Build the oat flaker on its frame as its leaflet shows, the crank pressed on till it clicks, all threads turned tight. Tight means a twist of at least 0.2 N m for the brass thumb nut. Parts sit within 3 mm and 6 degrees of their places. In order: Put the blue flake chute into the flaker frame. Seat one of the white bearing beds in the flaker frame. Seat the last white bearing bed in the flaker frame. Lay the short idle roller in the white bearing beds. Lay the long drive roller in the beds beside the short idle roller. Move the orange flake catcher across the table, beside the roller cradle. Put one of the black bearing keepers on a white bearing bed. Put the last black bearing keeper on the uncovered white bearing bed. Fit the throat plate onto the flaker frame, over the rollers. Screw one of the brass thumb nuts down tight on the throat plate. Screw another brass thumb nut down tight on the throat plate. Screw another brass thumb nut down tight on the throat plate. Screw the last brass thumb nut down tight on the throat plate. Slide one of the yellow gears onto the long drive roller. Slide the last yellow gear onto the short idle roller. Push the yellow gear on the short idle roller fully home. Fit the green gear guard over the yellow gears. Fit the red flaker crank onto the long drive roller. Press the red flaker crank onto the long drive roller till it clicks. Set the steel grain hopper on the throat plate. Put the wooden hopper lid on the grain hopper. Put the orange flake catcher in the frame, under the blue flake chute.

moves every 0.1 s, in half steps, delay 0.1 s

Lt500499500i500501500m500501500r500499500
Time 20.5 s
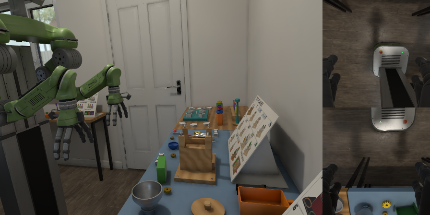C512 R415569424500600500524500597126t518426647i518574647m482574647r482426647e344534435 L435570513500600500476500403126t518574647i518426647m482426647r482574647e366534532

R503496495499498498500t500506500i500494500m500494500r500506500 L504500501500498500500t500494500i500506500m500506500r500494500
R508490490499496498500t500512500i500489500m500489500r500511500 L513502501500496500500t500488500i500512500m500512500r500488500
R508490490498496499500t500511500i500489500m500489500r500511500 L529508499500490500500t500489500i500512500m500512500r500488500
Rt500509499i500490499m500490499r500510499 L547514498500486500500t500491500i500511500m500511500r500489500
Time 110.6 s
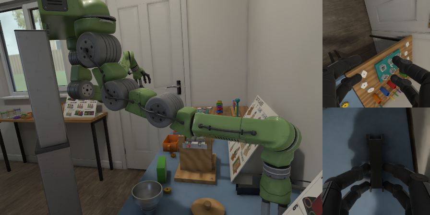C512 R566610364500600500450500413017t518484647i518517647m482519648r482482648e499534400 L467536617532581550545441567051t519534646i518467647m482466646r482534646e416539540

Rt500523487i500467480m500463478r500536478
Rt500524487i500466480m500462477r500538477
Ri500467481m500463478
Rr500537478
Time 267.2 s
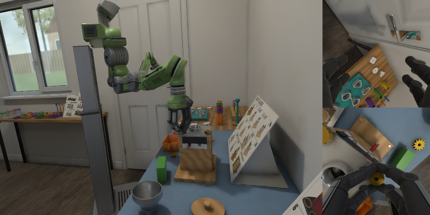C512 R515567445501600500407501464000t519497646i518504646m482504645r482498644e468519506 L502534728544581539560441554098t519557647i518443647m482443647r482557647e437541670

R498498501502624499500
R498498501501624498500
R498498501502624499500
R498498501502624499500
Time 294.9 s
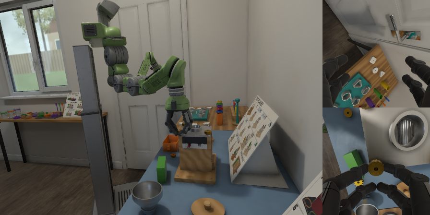C512 R513568441501600500589499455021t518482647i518519646m482507643r482492643e469525502 L502534728544581539560441554098t519557647i518443647m482443647r482557647e437541670

R489498511502596499500t501506498i500493498m500503501r500497501
R489498513502594499500t501505498i500494498m500504501r500496501
R491498515500594500500t500507498i500492497m500501500r500499500
R494498516502596499500t500509497i500488496m500496499r500504499
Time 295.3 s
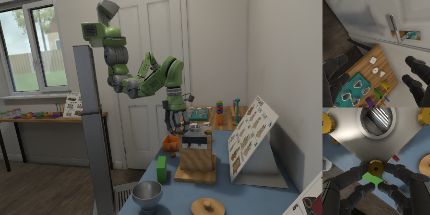C512 R511568444501600500541499409022t518482647i518519646m482510644r482490644e467528503 L502534728544581539560441554098t519557647i518443647m482443647r482557647e437541670

R496498516502596499500t500512495i500483493m500491496r500509496
R497498511502582499500t500509497i500486495m500493497r500507497
R497498503500512500500t500503499i500496499m500501500r500499500
R497498490498438501500t501499500i500501500m500504501r500496501
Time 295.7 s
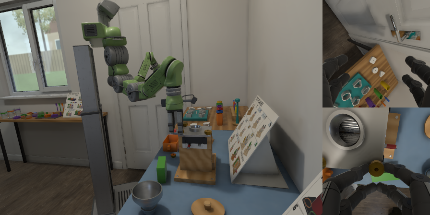C512 R511568446502600500482500402021t517482646i518519646m482506643r482494642e467532505 L502534728544581539560441554098t519557647i518443647m482443647r482557647e437541670

R498498486498398501500t501498500i500502500m500505501r500495501
R502498485498388501500t500498500i500502500m500505501r500495501
R505498486498386501500t500498500i500503500m500504501r500496501
R509496487498388501500t500496500i500505500m500508501r500492501
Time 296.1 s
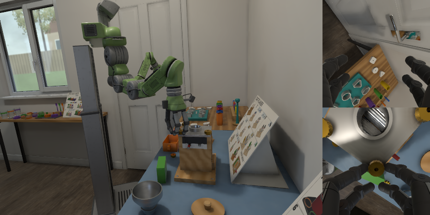C512 R511568443501600500551499414025t518480647i518521646m482512644r482488644e468530503 L502534728544581539560441554098t519557647i518443647m482443647r482557647e437541670

R510496491498390499500i500503500m500509502r500491502
R511498493498396499500i500501500m500509502r500491502
R507498496498432501500m500506502r500494502
Rm500504501r500496501
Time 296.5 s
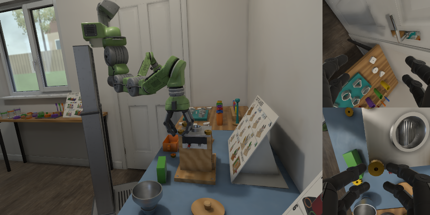C512 R514568441502600500596498472032t518476647i518525646m482521646r482479646e469525502 L502534728544581539560441554098t519557647i518443647m482443647r482557647e437541670

hold
R497498503
Rt500503500i500498500m500497500r500502500
Rt500505500i500495500m500495500r500504500
Rt500505500r500504500
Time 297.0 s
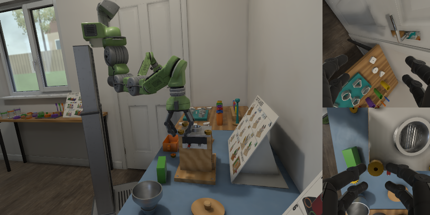C512 R514568441501600499597499477031t518477647i518524646m482523646r482477646e469525502 L502534728544581539560441554098t519557647i518443647m482443647r482557647e437541670

R497498503t500504500i500495500m500496500r500504500
Rt500504499i500496499m500496499r500504499
Rt500516493i500478491m500479491r500521491
Rt500527486i500462479m500464479r500536480
